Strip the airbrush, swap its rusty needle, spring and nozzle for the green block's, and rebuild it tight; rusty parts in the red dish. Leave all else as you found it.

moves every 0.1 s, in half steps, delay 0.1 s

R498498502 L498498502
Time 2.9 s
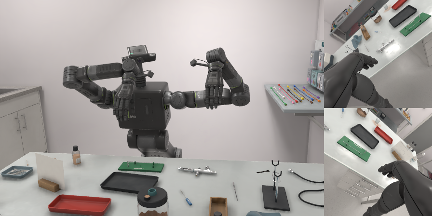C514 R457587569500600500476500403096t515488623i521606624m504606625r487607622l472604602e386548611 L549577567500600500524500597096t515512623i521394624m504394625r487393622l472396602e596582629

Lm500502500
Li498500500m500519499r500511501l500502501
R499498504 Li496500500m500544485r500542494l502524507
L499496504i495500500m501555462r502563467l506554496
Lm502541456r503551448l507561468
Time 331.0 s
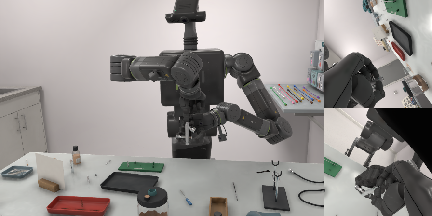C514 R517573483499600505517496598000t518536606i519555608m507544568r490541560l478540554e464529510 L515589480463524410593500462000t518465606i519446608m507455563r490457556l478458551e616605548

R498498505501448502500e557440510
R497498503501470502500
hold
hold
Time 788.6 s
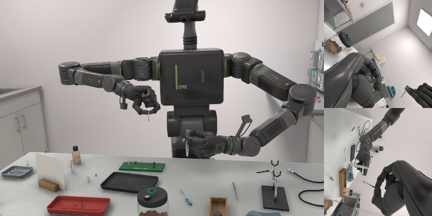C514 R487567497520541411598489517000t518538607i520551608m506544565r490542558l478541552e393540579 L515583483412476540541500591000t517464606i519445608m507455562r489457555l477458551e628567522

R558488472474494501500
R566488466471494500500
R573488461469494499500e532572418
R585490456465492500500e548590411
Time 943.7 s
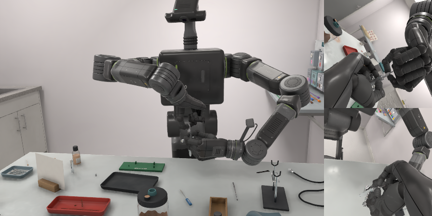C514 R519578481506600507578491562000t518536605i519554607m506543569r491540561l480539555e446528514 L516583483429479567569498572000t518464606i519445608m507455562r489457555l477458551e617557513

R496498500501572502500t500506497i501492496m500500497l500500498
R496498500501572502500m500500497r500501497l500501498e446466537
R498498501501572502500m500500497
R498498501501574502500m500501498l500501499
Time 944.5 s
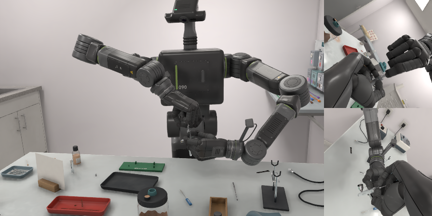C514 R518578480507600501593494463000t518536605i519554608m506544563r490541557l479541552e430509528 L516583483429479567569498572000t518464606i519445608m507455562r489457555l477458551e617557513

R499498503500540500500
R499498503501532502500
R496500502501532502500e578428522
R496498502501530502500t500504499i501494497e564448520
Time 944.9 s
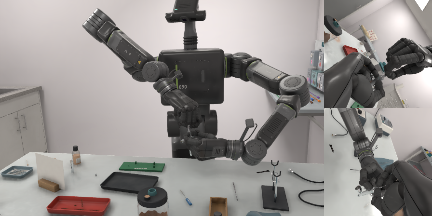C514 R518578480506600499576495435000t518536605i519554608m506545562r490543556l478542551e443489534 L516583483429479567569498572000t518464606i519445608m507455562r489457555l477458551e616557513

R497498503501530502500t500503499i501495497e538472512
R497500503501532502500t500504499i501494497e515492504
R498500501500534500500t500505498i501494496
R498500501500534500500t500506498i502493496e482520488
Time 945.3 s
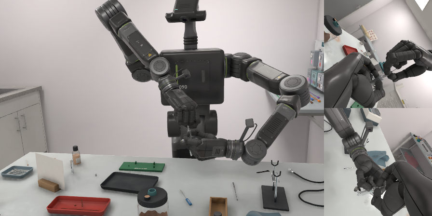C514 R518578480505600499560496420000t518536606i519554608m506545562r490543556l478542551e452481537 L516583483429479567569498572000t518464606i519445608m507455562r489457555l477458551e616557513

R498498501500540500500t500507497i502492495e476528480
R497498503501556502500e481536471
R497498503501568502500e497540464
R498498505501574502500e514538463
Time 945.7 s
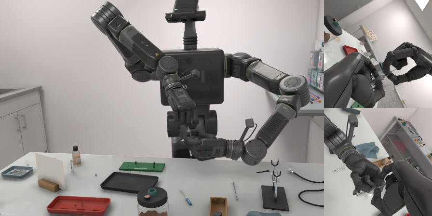C514 R517578480504600498533496406000t518536606i521554608m506545562r490543556l478542551e448486533 L516583483429479567569498572000t518464606i519445608m507455562r489457555l477458551e617557513

R500498504501574502500
R500498504502572504500
R500498504502566504500e551514473
R500498504501556502500t501506497i499493496e528536466
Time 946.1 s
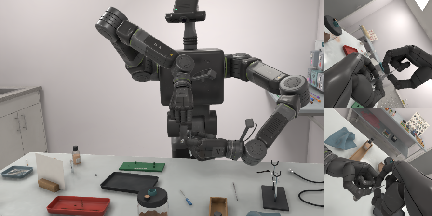C514 R517578481500600497476497403000t517536606i521554608m506545562r490543556l478542551e458491526 L516583483429479567569498572000t518464606i519445608m507455562r489457555l477458551e617557513

R497500503501536502500t501505498i499494497e512536473
R495500502501518502500t501504498
Ri501495497m500500501
Rt500503499i501496498r500500501l500500501
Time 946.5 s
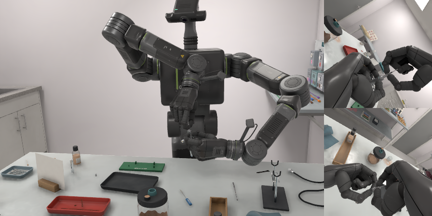C514 R517579481499600498454498411000t518536606i519553608m506545562r490543556l478542551e460496522 L516583483429479567569498572000t518464606i519445608m507455562r489457555l477458551e617557513

Rt500504498i501496497
Rt500503499i501496498
R498500501501498502500t500501499i500499499r500500499e493510494
R498500501501494502500t500499500i500501500l500500499e488518492
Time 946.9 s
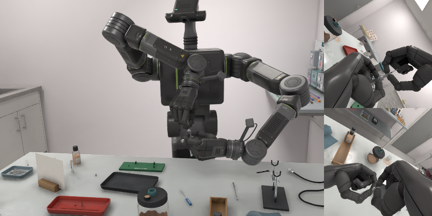C514 R517578481499600498455497411000t518536606i519553608m506545563r490543557l478542551e460496522 L516583483429479567569498572000t518464606i519445608m507455562r489457555l477458551e617557513

R496498502501480502500t500499500e471522493
R496498502500466500500t500498500i500502500
R498498501501444497500t500497500i500503500
R500498500500422496500t500494500i499507500m500499501r500500502l501500501
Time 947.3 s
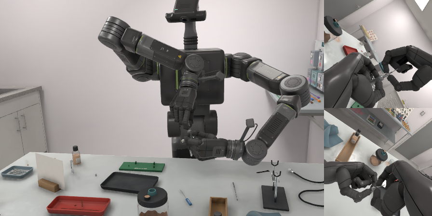C514 R517579481497600498467498406001t518534606i519555608m506545563r490543556l478542551e455499522 L516583483429479567569498572000t518464606i519445608m507455562r489457555l477458551e617556513

R500498500499406494500t500496500i499507500m500499505r500499504l501498503e405526527
R500498500499400494500t499499501m500498507l501498505
R500496500500408496500t499502501m500499507r500498506l500499503
R500496500500418496500m500500506r500500504l500500502
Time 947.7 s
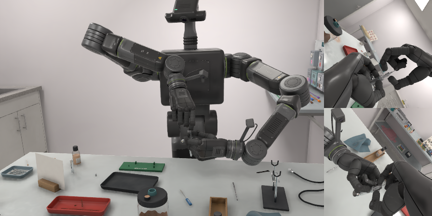C514 R517579480501600499528499404009t518529606i518562608m506544568r490542559l479540554e437504526 L516583483429479567569498572000t518464606i519445608m507455562r489457555l477458551e617557513

R503496501500426496500t500501500r499500504l500500502e464526512
R504498500498430496500r500500502
R504496500498432496500m500500501r500500502l500500502e473566492
R503498501500432496500l500500502e475600483
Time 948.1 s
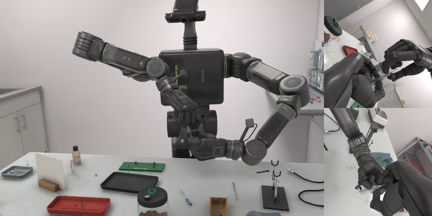C514 R517579480504600501574498433007t517531607i518563608m506544573r490541564l478540556e429510529 L516583483429479567569498572000t518464606i519445608m507455562r489457555l477458551e617557513

R501500502500426496500r500499501e491622474
R501500502498418496500r500499501e512616468
R502500504498408496500l501500501
R504500505500400496500
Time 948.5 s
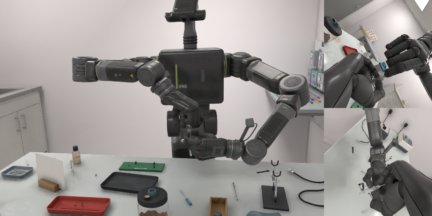C514 R518578480506600503598495479007t517531607i518563608m506543574r490540566l478540558e427532524 L516583483429479567569498572000t518464606i519445608m507455562r489457555l477458551e617556513

R506494504500394496500
R507498506498392496500l500499501e601512451
R505498507498392496500e610490456
R502498505498392496500e615486464
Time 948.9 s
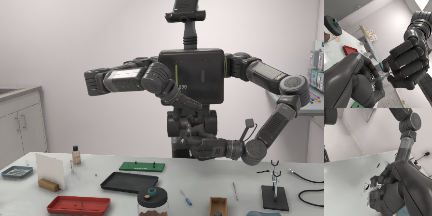C514 R518579481505600508586492550007t518531607i518563608m506543574r490540566l479539559e442541515 L516583483429479567569498572000t518464606i519445608m507455562r489457555l477458551e617557513

R500496504499400498500
R501498506499416498500e597486481
R500498504498432501500e575464491
R498498505497436499500e569432498
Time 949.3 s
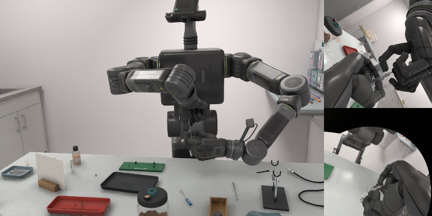C514 R519579481503599511534489593007t518531607i518563608m506543574r490540566l479539560e463538509 L516583483429479567569498572000t518464606i519445608m507455562r489457555l477458551e617557513

R497498503497440499500e569418507
R497496503497444499500e571420512
R496496502500466500500
R496498502500486500500
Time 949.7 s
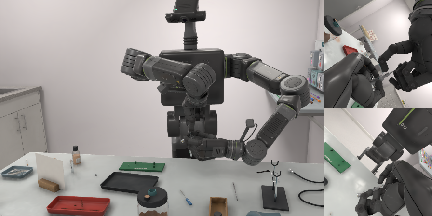C514 R519579482499599510492490599007t518531607i518563608m506543574r490540566l479539560e477523510 L516583483429479567569498572000t518464606i519445608m507455562r489457555l477458551e617557513

hold
hold
hold
R500496504499504498500t500505500i500495500
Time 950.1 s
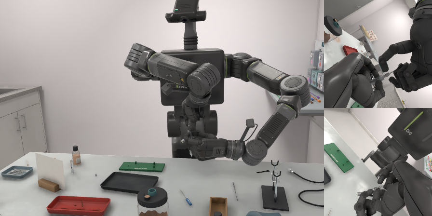C514 R518579482499599510485490598007t518531607i518563608m506543574r490540566l479539560e479522511 L516583483429479567569498572000t518464606i519445608m507455562r489457555l477458551e617557513

R500496504498506496500
R499496503498508496500i500495500
R499498503499510498500i501495500
R498498501500522500500i501495500
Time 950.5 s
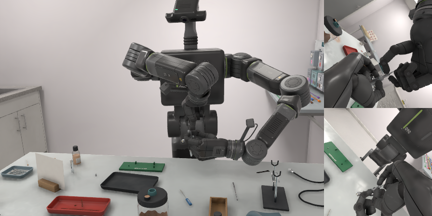C514 R519578482501600509489491599001t518535607i518558608m506543574r490540566l479539560e477522511 L516583483429479567569498572000t518464606i519445608m507455562r489457555l477458551e617557513

R498498501501534502500t500497500i501495500
R498498501501552502500t500499499i500499499e453512499
R498498501501564502500t501503497i501497497m500500499r500500498l500501498e430526500
R496498502503572501500t501507496i501494495m500500497r500500497l501500497e418534501
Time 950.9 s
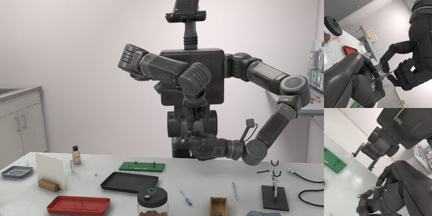C514 R519578481502600509512490599000t517534607i519554609m506543574r490540566l479539560e472523510 L516583483429479567569498572000t518464606i519445608m507455562r489457555l477458551e617557513

R496498502503574501500t501507497l501500497
R496498502501574502500t501507497i501493496m500500497r500500497l501501497e416520513
R498498501501572502500m500500497r500500497l501500497
R498498501501572502500m500500497r500500497l500500498
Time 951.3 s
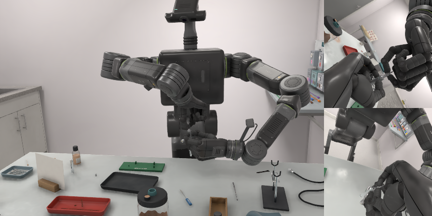C514 R519578481505599509560490579000t518536605i519554607m506544571r490540563l479539556e454527512 L516583483429479567569498572000t518464606i519445608m507455562r489457555l477458551e617557513

R497496499501572502500i501492496m500500497r500500497l500500498
R497498499501574502500m500500497r500500497l500500498
R497498499501574502500
R498498501502572504500t500506497m500500497r500501498l500501498e449470533
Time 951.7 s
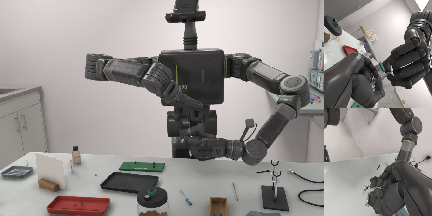C514 R519578481507600506592491539000t518536605i519554608m507544567r491540559l479540553e439527518 L516583483429479567569498572000t518464606i519445608m507455562r489457555l477458551e617557513

R498498501502572504500
R498498501501572502500e470442535
R496498502501574502500t500506498i501493496m500501498r499501499l500501499
R498498501502574504500t500506497
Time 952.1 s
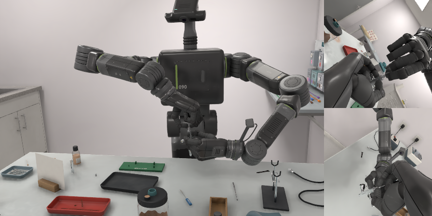C514 R518578480508600504599493488000t518536605i519554608m507544564r491541557l479541552e430519525 L516583483429479567569498572000t518464606i519445608m507455562r489457555l477458551e617557513

R499498503502570504500r499501499l500501499e542384532 Lt500481489i505521482
R501498502501556502500i502492495r500502499
R501498502501544502500
R499498503501536502500t500505498i501493496
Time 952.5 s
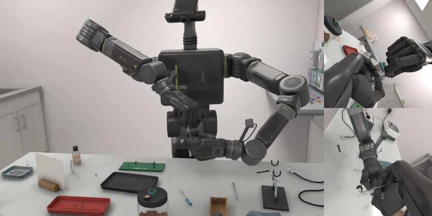C514 R518578480507600501582495444000t517536605i519554608m507545563r490542556l478542551e436497531 L516583483429479567569498572000t518464606i519445608m507455562r489457555l477458551e617557513

R496498502501534502500t500502500i499496498e580426524
R496498502501534502500i500497498m500500501r500500501l500500501e560452517
R497500503501532502500m500500502e535476511
R497500503501532502500r500500502l501499502e514494502
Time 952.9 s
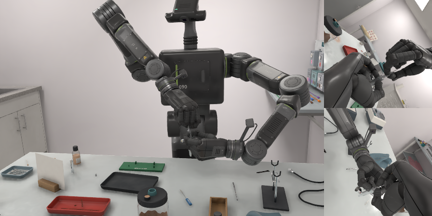C514 R518578480506600500566496425000t517536606i519554608m507545563r490543556l478542551e451482536 L516583483429479567569498572000t517464606i519445608m507455562r489457555l477458551e616556513

R499498503500532500500
R498498501500534500500i500496498e481518487
R499498503501548502500t500503498e477532477
R497498503501564502500e487538471
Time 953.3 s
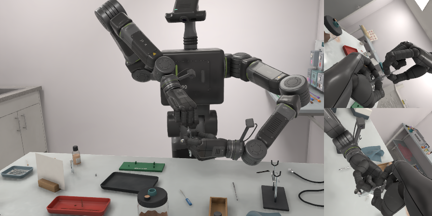C514 R517578480505600499547497412000t517536606i519554608m507545564r490543558l479541553e451483536 L516583483429479567569498572000t517464606i519445608m507455562r489457555l477458551e617557513

R497498503501572502500t500504498i501496498r500500499l500501499e504538465
R499498503502572504500t501505498i501495497m500500499e527526466
R500498504502572504500i501494497r500500498
R500498504502572504500t501506497i501494496l500500499e551518471
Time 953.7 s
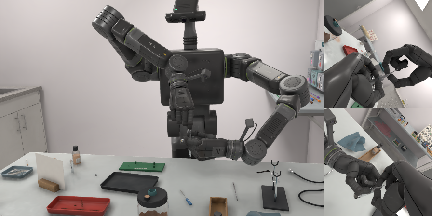C514 R517578480503600498501498400000t517536606i519553608m507545564r490543557l478542552e452489529 L516583483429479567569498572000t517464606i519445608m507455562r489457555l477458551e617557513

R500498504502562504500i501495497m500500499e533534466
R497500503501548502500t500505498e516542467
R496498502501526502500t500504499i501496498
Rt500503499i501497498
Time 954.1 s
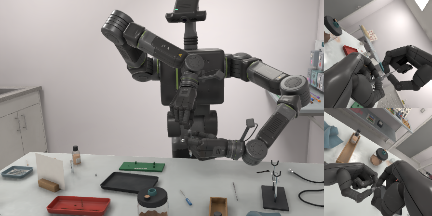C514 R517578481500600499458499409000t518536606i519553608m507545563r490543556l478542551e459495523 L516583483429479567569498572000t517464606i519445608m507455562r489457555l477458551e617557513

R497498503
Rm500500501r499500501l500500501
Rm500500502
Rt500502499i500499499m500500501e496510495
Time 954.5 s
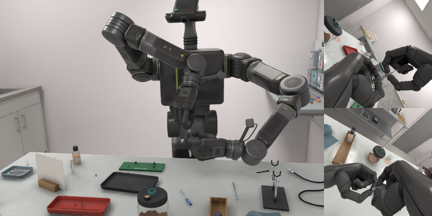C514 R517578481499600499455499411000t517535606i519553607m507545563r490543556l478542551e460496523 L516583483429479567569498572000t517464606i519445608m507455562r489457555l477458551e617557513

R498498501501498502500t500501500i500500501m500500499r501500499l500500499e494516492
R498498501502488504500t500499500i500501500r501500499e483520490
R498498501501474502500t500498500i500502500
R496500502499454498500t500497500i500502499
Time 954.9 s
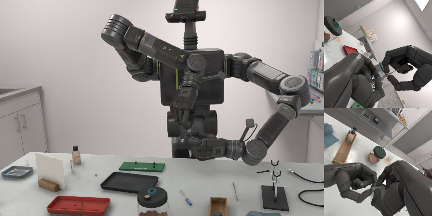C514 R517578481498600500458499409000t517534607i519554608m507545563r490542556l478542551e458498521 L516583483429479567569498572000t517464606i519445608m507455562r489457555l477458551e617557513

R496498502498434496500t500497501i500503500 Lt502481489
R498498501500414496500t500495500i499507500m500499504r500499504l501499503
R500498500500402496500t500498500m500498507
R500498500499402494500t500501499m500498507r500497505l501498506e414536527
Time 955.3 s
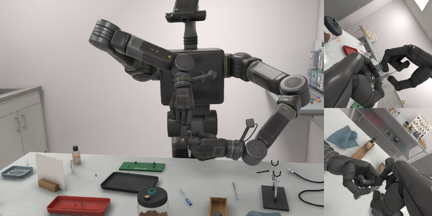C514 R517579480499600499501499400006t517530607i519558608m507544564r491542557l478541551e445502524 L516583483429479567569498572000t517464606i519445608m507455562r489457555l477458551e617557513

R502496499499414494500i499502500m500500506r499499505l500499504
R503498501500422496500m500501505r499499504
R504498500500428496500r500501503l500500502
R504496500499432494500r500500502e471554498
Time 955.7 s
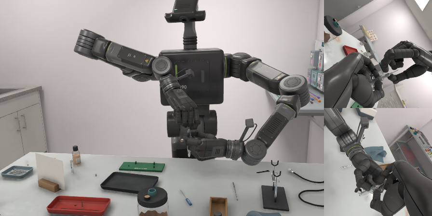C514 R517579480503600501560499420007t517531606i518563608m507543572r490540563l478540557e431508528 L516583483429479567569498572000t517464606i519445608m507455562r489457555l477458551e617557513

R504496500500432496500r500500502l500500502e475584487
R501498502498428496500e484612479
R501500502498420496500l501500501e503622472
R501500502498412496500
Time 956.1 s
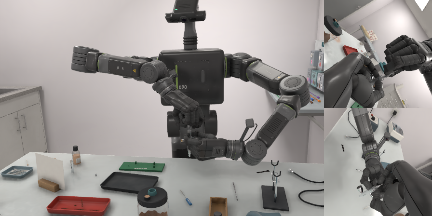C514 R518578480505600503591496458007t517531606i518563608m507543574r490540566l478539559e426524526 L516583483429479567569498572000t517464606i519445608m507455562r489457555l477458551e617557513

R504500505500402496500
R506496504500396496500
R505498507500394496500
R505498507498390495500e605506456
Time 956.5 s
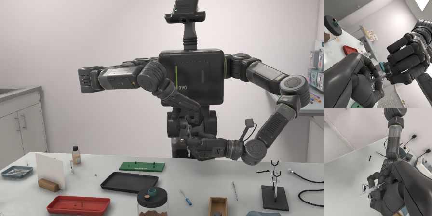C514 R518579480505600507597493523007t517531606i518563608m507543574r490540566l479539559e435539518 L516583483429479567569498572000t517464606i519445608m507455562r489457555l477458551e617557513

R502498505498390495500e614488461
R502498505498394496500
R501498506499410498500e602486479
R500496504498426501500e584470487 Lt504481489e497500497
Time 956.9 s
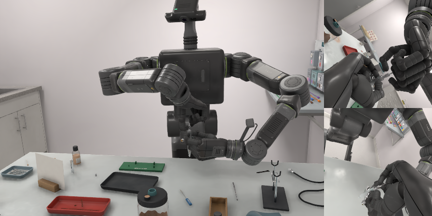C514 R519579481504599510553489584007t517531606i518563608m507544574r490540566l479539559e457540510 L516583483429479567569498572000t517464606i519445608m507455562r489457555l477458551e617557513

R498498505498434501500e572440494 Le497500497
R498500505499436498500e575422502
R497496503499440498500e576414513
R496496502497458499500e556440512
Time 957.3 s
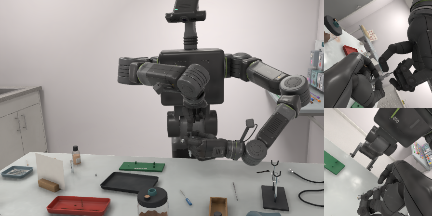C514 R519579482500599511505489599007t517531606i518563608m507544574r490540566l479539559e472529509 L516583483429479567569498572000t518464606i519445608m507455562r489457555l477458551e617556513

R496496502497480499500
hold
hold
hold
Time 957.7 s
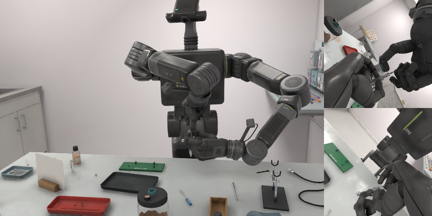C514 R519578482499599510486490599007t517531606i518563608m507544574r490540566l479539559e479521511 L517583483429479567569498572000t518464606i519445608m507455562r489457555l477458551e617556513

hold
R500500504497502499500t500505500i500495500
R500500504496504500500
R500498504497506499500
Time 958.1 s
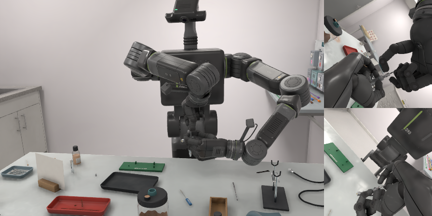C514 R519579482499600510487490599006t517532606i518562608m507544574r490540566l479539559e478521511 L516583483429479567569498572000t518464606i519445608m507455562r489457555l477458551e617556513

R499498503499510498500i500495500e488512497
R499498503500520500500t500496500i501495500
R498500501500534500500i501495500
R498498501500552500500t500498500i500499500e453508499
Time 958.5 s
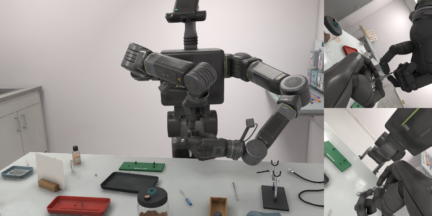C514 R519579482500600509495491600000t517535606i519556608m507544574r490540566l479539559e475522510 L516583483429479567569498572000t518464606i519445608m507455562r489457555l477458551e617556513

R496498502501564502500t500503499i500498498r500500499e433518501
R496498502501572502500t501507498i501496497m500500497r500500497l500500497e420528502
R498498501500572500500t501508497i501494496
R497498499500574500500t501505498m500500497r500500497e416524513
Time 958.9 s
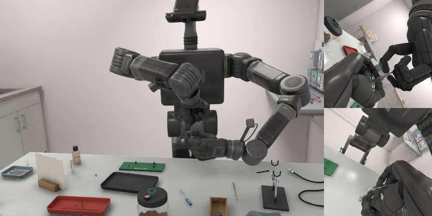C514 R519579482503600508537492593000t517535606i519554607m507544573r490540565l479539559e463525511 L516583483429479567569498572000t518464606i519445608m507455562r489457555l477458551e617556513

R497496499501572502500t500505497m500500497r500500497l501501498
R498498501501572502500m500500497l501501498
R498498501501574502500i501494496m500500497r500500497l501501498
R498498501500574500500m500500497r500500497l500500498
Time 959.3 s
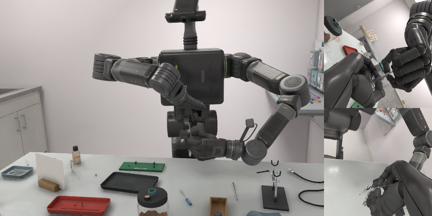C514 R519579481505600506578492562000t518536605i519554607m507544569r490540561l479540555e446527514 L516583483429479567569498572000t518464606i519445608m507455562r489457555l477458551e617556513

R496498500498572501500t500507497i501492496m500500497l500500498e440476533
R496498500499572503500m500500497r500501497l500500498
R496498500501574502500e461454535
R498498501501574502500m500501498l500501498
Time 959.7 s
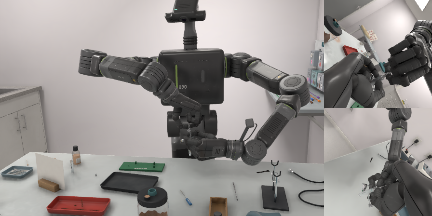C514 R519579481507600503599493515000t518536605i519554608m507544565r490540558l479541553e433523521 L516583483429479567569498572000t518464606i519445608m507455562r489457555l477458551e616556513

R498498501501574502500
R498498501499574503500m500501498r500501499e516402532
R498498501499570503500e550374535
R499498503500552500500
